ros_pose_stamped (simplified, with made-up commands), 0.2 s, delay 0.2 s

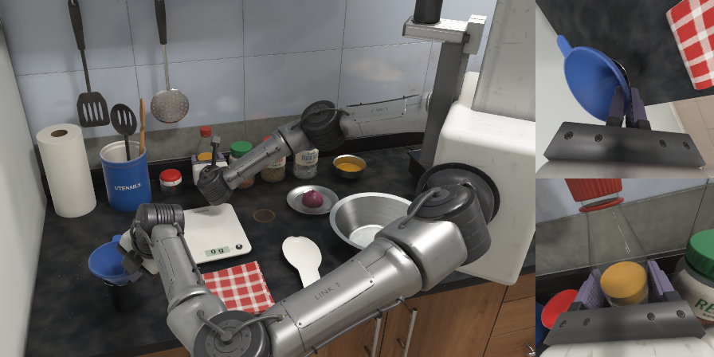R 735 -178 83, 61 -78 -10, -79 -62 1, 65. L 602 324 124, 48 -4 -88, -87 7 -48, 8. Base. Camera 26 929 849, 36 -77 -54, -90 -43 1
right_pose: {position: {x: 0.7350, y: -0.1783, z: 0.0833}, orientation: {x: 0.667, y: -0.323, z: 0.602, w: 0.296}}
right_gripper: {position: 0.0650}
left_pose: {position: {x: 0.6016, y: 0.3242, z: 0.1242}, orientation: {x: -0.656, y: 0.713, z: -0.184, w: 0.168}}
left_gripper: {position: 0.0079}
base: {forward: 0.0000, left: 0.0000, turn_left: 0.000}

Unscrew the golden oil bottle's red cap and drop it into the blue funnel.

right_pose: {position: {x: 0.7352, y: -0.1784, z: 0.0834}, orientation: {x: 0.667, y: -0.324, z: 0.602, w: 0.296}}
right_gripper: {position: 0.0550}
left_pose: {position: {x: 0.6016, y: 0.3243, z: 0.1243}, orientation: {x: -0.656, y: 0.713, z: -0.185, w: 0.168}}
left_gripper: {position: 0.0277}
base: {forward: -0.0001, left: -0.0001, turn_left: 0.000}
